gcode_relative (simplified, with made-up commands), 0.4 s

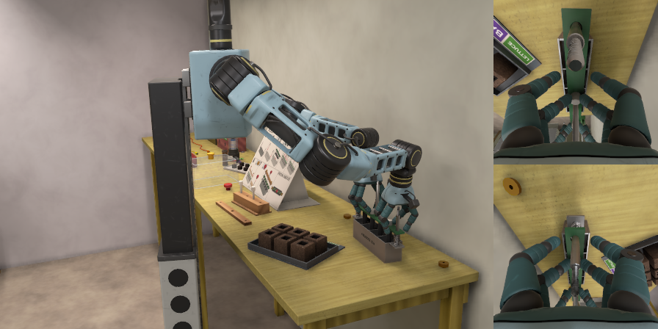R 508 -128 112, -2 19 -98, -99 -14 -1, 42, tips 18 -29 131, 19 29 131, -19 12 127, -19 -12 127. L 489 16 113, 3 -19 -98, 99 14 1, 41, tips 18 29 131, 19 -29 131, -19 -12 127, -19 13 127. Base. Camera -3 -1359 622, 8 97 -24, 100 -9 -4

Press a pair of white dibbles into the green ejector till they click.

T1 G91 G1 X0.9 Y1.2 Z27.2 A0.0 B0.0 C0.0 S40.8
T1 M100 (thumb) 0.0 1.8 -0.1
T1 M100 (index) 0.0 -1.0 -0.1
T1 M100 (middle) 0.0 10.2 3.0
T1 M100 (ring) 0.0 -10.2 3.0
T2 G91 G1 X1.7 Y-0.9 Z19.8 A0.0 B0.0 C0.0 S42.4
T2 M100 (thumb) 0.0 1.0 0.0
T2 M100 (index) 0.0 1.2 0.1
T2 M100 (middle) 0.0 -10.1 3.0
T2 M100 (ring) 0.0 10.2 3.0
